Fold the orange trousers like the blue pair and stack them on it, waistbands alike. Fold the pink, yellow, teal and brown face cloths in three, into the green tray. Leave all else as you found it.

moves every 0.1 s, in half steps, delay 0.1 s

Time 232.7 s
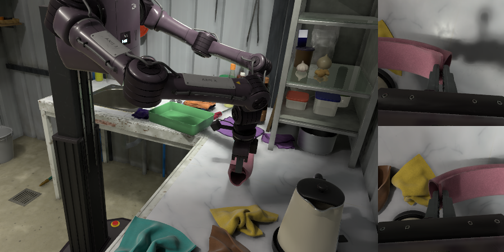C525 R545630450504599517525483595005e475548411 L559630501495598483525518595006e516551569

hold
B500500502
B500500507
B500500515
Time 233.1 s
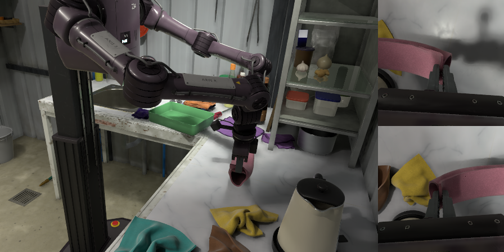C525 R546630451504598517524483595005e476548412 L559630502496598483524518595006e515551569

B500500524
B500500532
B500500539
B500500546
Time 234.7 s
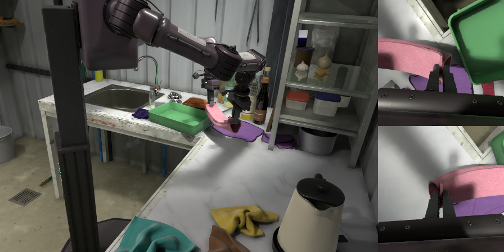C525 R552630557492599515452483586005e528548480 L527630603509598484452518586006e448551621

B500500575
B500500572
B500500568
B500500563
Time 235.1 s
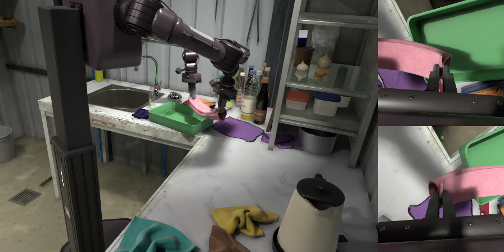C525 R539630586488599513434483573005e532548506 L504630625512598487434518573006e423551626

B500500558
B500500552
B500500545
B500500537
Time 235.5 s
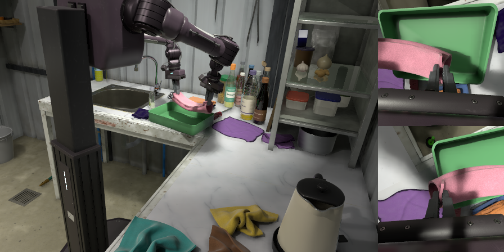C525 R525630605487599511423483561005e532548525 L484630637514598489423518561006e404551625

B500500531
B500500523
B500500515
hold
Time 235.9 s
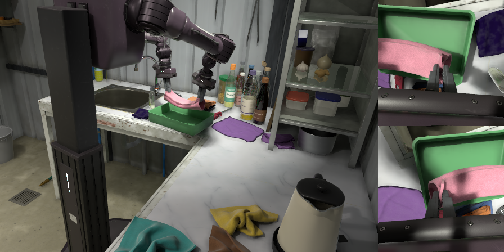C525 R518630613486599510418483555005e530548533 L474630642515598490419518555006e396551624

hold
hold
hold
hold
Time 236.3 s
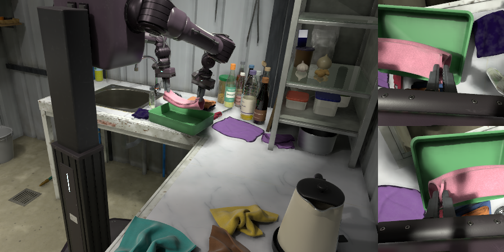C525 R518630613486599510418483555005e530548533 L474630642515598490418518555006e396551624

hold
R507518513504500495500 L507518513507500498500
R516540528509500492500 L516540528511500496500
R520548533510500490500 L520548533512500494500
R520546530510500490500 L518544532512500494500
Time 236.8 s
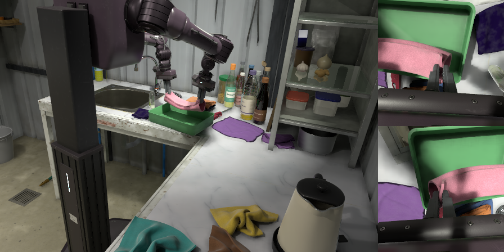C525 R520636617490599514418484555005e528550536 L477635646517598495419516556006e399552622

R511542519508500493500 L513542520511500496500
R505538506506500495500 L505538509508500496500
R503536502504500495500 L502538501507500498500
R503538502504500495500 L502538501
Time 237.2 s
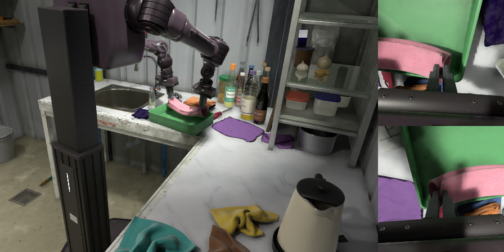C525 R523645621494598518417485554005e524553538 L480645651519598502419515557006e401555620

R502540504504500495500 L502540504504500498500
R503538502504500495500 L504538505505500496500
R500534500 L499534502
R501530496 L497528498
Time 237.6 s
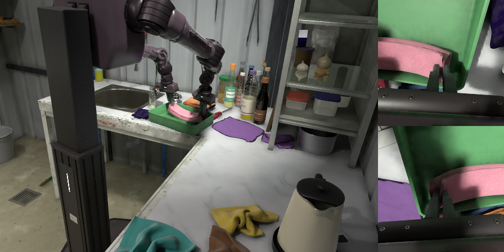C525 R524654623497598520417486554005e520556540 L481654652521598504420514558006e405557617

R500526497 L497526498
R501526496 L497526498
R498528496 L497528498
R499526494 L497526498
